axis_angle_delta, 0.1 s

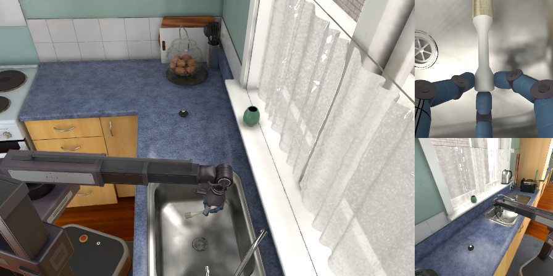R 244 -687 830, -5 19 -98, 97 -24 -10, 16, tips 0 -18 146, 17 9 146, -8 5 143. Camera -566 -874 2045, 71 19 -68, 29 -96 4

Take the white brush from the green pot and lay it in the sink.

position: 0.0 0.0 -2.8; gripper: 0.1; thumb: 0.1 1.2 -0.5; index: -1.1 -1.3 -0.7; middle: 0.1 -0.2 -0.1
